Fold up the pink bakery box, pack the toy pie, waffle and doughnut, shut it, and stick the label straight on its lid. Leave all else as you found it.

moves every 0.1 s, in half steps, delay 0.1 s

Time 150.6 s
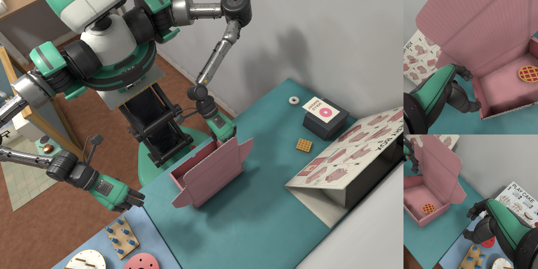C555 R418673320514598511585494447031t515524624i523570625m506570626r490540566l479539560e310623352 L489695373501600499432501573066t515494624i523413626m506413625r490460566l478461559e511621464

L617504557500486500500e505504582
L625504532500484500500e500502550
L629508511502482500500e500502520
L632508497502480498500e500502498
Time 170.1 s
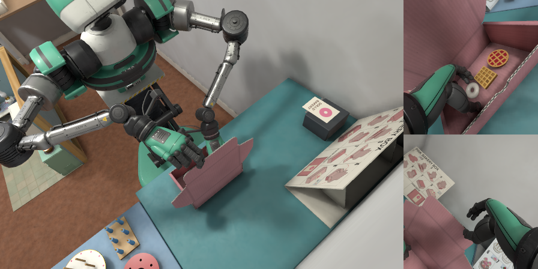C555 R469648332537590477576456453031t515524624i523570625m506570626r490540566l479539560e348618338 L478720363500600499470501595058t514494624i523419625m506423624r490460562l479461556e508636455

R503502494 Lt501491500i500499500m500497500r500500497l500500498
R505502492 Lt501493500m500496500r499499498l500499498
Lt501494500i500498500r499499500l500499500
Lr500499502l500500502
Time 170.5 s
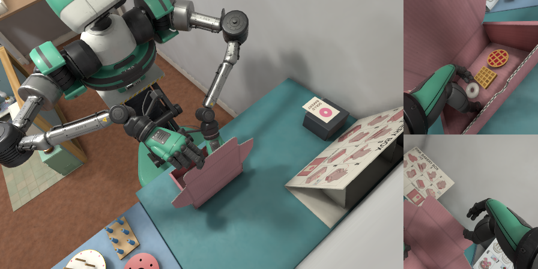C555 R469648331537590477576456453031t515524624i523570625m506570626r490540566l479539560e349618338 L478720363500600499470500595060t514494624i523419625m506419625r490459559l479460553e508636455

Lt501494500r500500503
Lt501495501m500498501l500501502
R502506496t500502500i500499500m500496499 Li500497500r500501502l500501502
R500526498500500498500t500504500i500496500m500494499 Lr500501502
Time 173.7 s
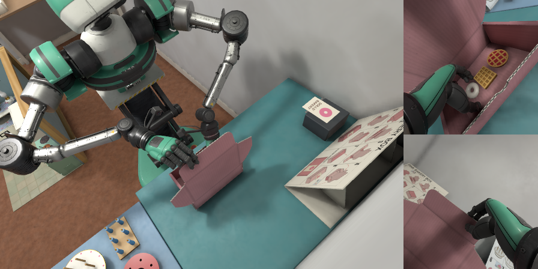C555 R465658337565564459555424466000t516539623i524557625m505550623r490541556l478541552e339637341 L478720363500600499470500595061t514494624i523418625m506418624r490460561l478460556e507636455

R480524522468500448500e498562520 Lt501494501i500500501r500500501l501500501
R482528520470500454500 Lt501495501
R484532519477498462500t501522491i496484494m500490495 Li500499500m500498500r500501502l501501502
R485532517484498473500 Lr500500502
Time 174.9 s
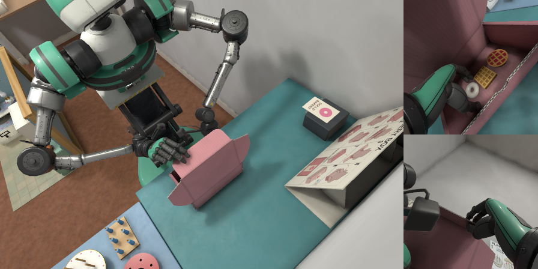C555 R458668346583521448518402489000t514540623i524553624m503551623r490543556l478542551e337656347 L478720363500600499470500595061t514493624i523418625m506418625r490459561l478460555e507636455

Lt501495500l501501501
R503516492504494506500t501511496i498495498m502492496 Lr500501502l501501502
R505524488509484513500t500501500i499500500m500499500 Lt501496501r500500502
R501534490512482521500t500499500i500501500m500501500 Lm500499501r500500502l500500502
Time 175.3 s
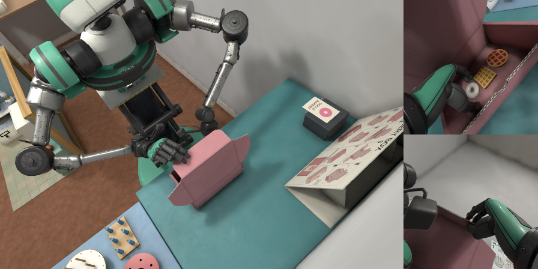C555 R458669346584524452521403488000t513539623i524553624m503552624r490543556l478542551e337655347 L478720363500600499470501595061t514494624i523418625m506418625r490459562l479461556e507636455

R498540494514488523500t500499500i501502500m499501500
R496544496514496525500t500499499i501502499m500499498 Lr500500501
R496544496514500525500t501498500i500502500m500497498e492486497 Lt501495500
R500544494512500521500t502492500i500509501m502499497r500499502l500499501 Lt501493500i500501500
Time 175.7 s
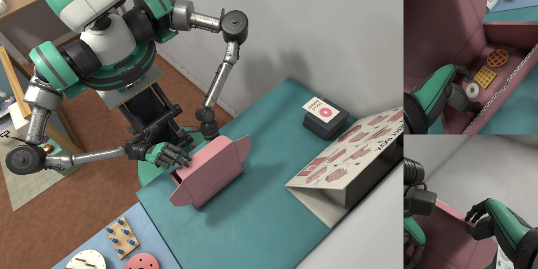C555 R457675346583540460536408483012t513534624i525556624m500566627r490543556l478542551e332651347 L478720363500600499470501595062t514494624i523417625m506418625r490459564l479460558e507636455

R503544490509500517500t502486500i500515501m504502496r500498506l501498505 Lm500501500r500500499l500500499
R505540486507500511500t502482500i499518501m504509496r500499505l500498504 Lm501500500r500500498
R507534485t501488501m505511498r500499503l501498506 Lt501494500
R511530485t500495500m505508499r500498504 Lt501495500i500499500m500499500
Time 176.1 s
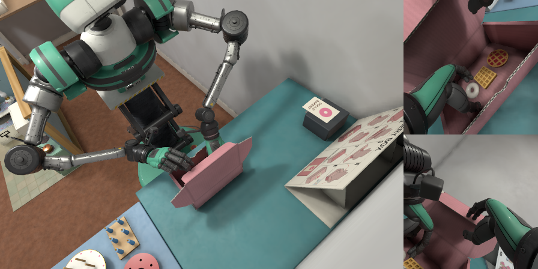C555 R457682345579549462544413479040t515519624i524573625m504575624r490541561l478540555e332650346 L478720363500600499470501595062t514494624i523418625m506418625r490459562l478461557e507636455

R513526485m504504500l501500504 Lr500500501
R513520485t500501500i500501500m503501501r500499503l500500502 Ll501500501
R511514487502502502500m501498501r500500502
R507508491m501496501 Lt501496501r500500501
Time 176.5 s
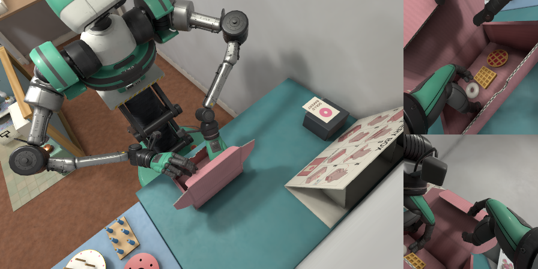C555 R459686343578549462544413479048t515517624i524576625m509582624r490539564l479539559e334652346 L478720363500600499470501595062t514494624i523417625m506417625r490459563l479461557e507636455

R503506494m500495501r500501501
Rm500495501r500501501 Lr500500501
Rm499494501 Ll500500501
Rm498494500
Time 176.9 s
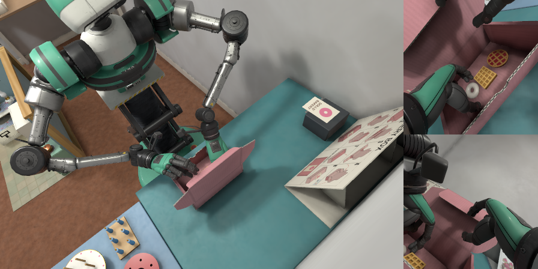C555 R459687342578549462544413478046t515517624i524577625m510580625r490540566l478539559e335653346 L478720363500600499470500595062t514494624i523417625m506417625r490459564l479461558e507636455

Rm497494500 Lt501495500
Rm497495500 Lt501494500l500500499
Lr500500499
Rm498500500
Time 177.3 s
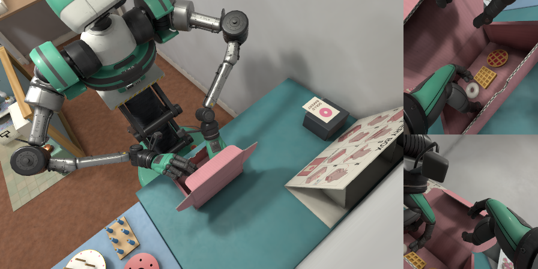C555 R459687342578550462545413478043t515517624i524577625m507574625r490540566l478539559e335653346 L478720363500600499470500595062t514494624i523417625m506417625r490459564l479461558e507636455

Rm499502500 Lt501495500
Rm500503500
hold
Lt501496501r500500501l500500501
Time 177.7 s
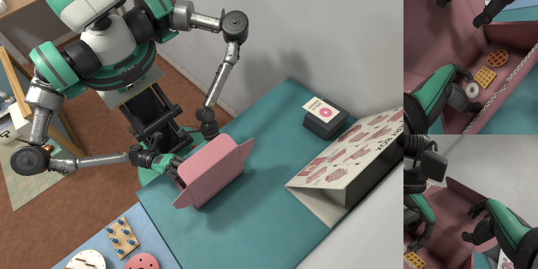C555 R459687342578550462545413478044t515517624i524577625m506576625r490540566l478539559e335653346 L478720363500600499470501595062t514494624i523417625m506417625r490459563l479461557e508636455

hold
hold
R496492504
R491482513
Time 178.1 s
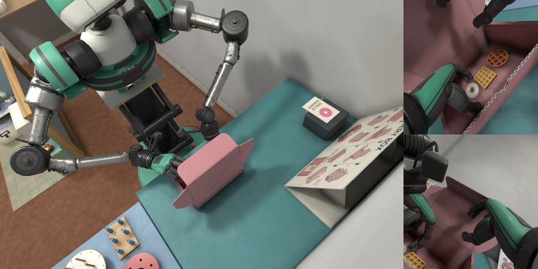C555 R459687342578550462545413478044t515517624i524577625m506576625r490540566l478539559e335652346 L478720363500600499470500595062t514494624i523417625m506417625r490459564l478461558e507636455

R484474519 Lt501494500
R480472526 Ll501500499
R478470528 L500486506498496500500r500500499
R478466530e478480500 L501444510496494500500
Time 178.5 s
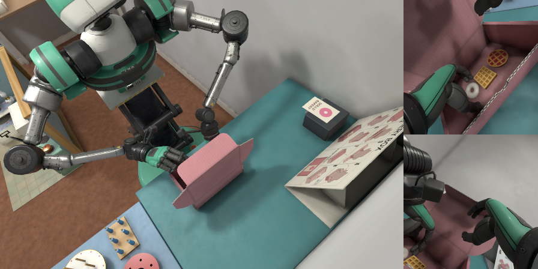C555 R455681347578550462545413478044t515517624i524577625m506576625r490540566l478539559e331651347 L478720363500600500469500595061t514493624i523417625m506417625r490459564l479461558e507636455

R460472505518502499500 L501416514485484507500t500500501r500500502l500500502
R435488471542508495500 L502422526475470516500i500499500m500499500l500500502
R420500450555510491500 L505438534470462521500t500502500e516502573
R417502445557510489500 L507448534470462523500
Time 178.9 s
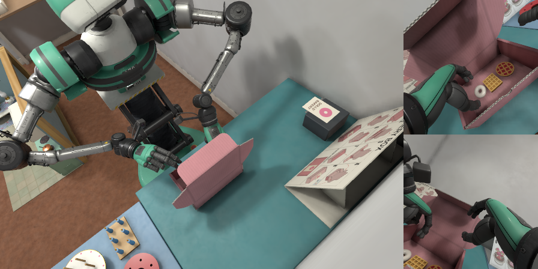C555 R445677346578555470542419459044t515517624i524577625m506577625r490540566l478539559e321645348 L478705367493599486454509588059t515490625i523416625m506416625r490459566l479461559e511633464

R431502439557510489500 L506468524479472518500
R449504438557512491500 L503488510491488509500
R477504436558512493500
R500504432557512491500
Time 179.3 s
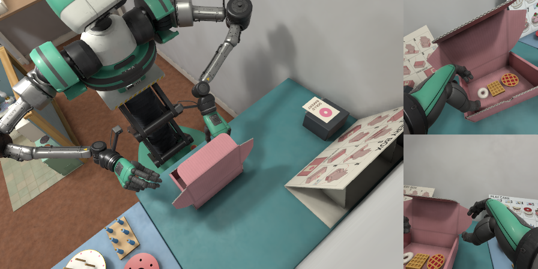C555 R431678333580559488532441426044t515517624i524577625m506577625r490540566l478539559e307635355 L478699370487595472440515578060t515491624i523416625m506416625r490459566l479461559e512634475

R516504428557512491500
R524504430558512493500
R526504432558510493500e532494475
R526504432557510491500e536488473
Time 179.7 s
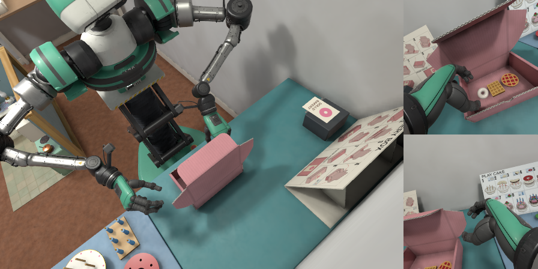C555 R436679319583555507523478405044t515517624i524577625m506577625r490540566l478539559e310634353 L478699370487595472440515578060t515491624i523416625m506416625r490459566l479461559e512634475

R518502450542510495500
R506500479
L500500502
hold
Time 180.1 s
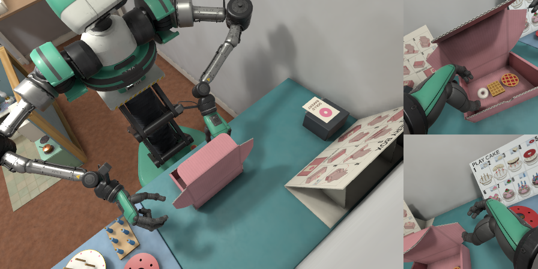C555 R439679311585550515518500402044t515517624i524577625m506577625r490540566l478539559e315633349 L479699370487595472440514578060t515491624i523416625m506416625r490459566l479461559e512634475

R500500502500500500500
hold
Rt500501500m500499500 L508494505496496504500t500495500i500504500m500504500
Rt500508499i500496500m500496499r500500499 L534480525485486515500t500494500i500505500m500509500
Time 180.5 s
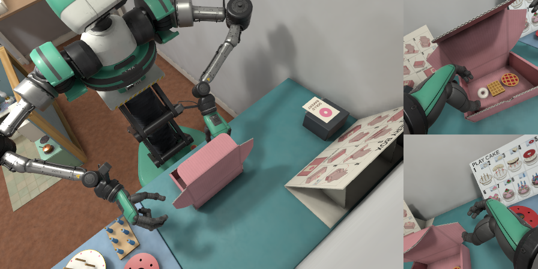C555 R439679311585550515517500402044t515517624i524577625m506577625r490540566l478539559e315633349 L479699370487595472439514578060t515491624i523416625m506416625r490459566l479461559e512634475

Rt500502500i500498500m500498500r499500500 L560468543476478524500i500505500m500505500
Rt500509499i500495500m500496499r500500499l501500499 L579464554474478528500t500496500i500505500m500504500
Rt500498500i500501500m500501500r500500501l501500500 L589466553474480528500t500496500i500505500m500503500
Ri500501500m500501500 L592468551474482528500t500496500i500504500
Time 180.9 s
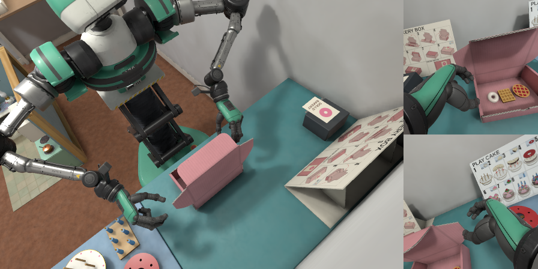C555 R439679311585550515518500402034t515523624i524573625m506573625r490540565l479539559e315633349 L492692379476586454426515566047t515485624i523422625m506423625r490459566l479461559e511633493

Rl500500501 L587468539474482530500t500499500i500501500m500500501
L579466506473480534500t501491499i500504499m500504499r500500499l500500499
L570464468471478535500t500499500i500501500m500501500r500501500l500501500
L559464439471478535500t501492499i500504500m500504499r500500499l500500499e513512463
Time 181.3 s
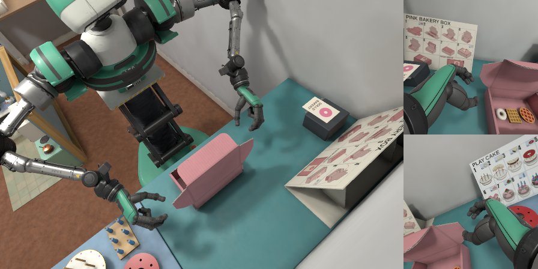C555 R439679311585550515517500402040t515520624i524575625m506574625r490540566l479539560e315633349 L509684383466567434415508552038t515479624i523426625m506426625r490459566l479461559e506630509

L545468434474480530500t500503501i500499501m500499501r500500501l500500501e514516453
L525480458483488517500e509510469
hold
hold
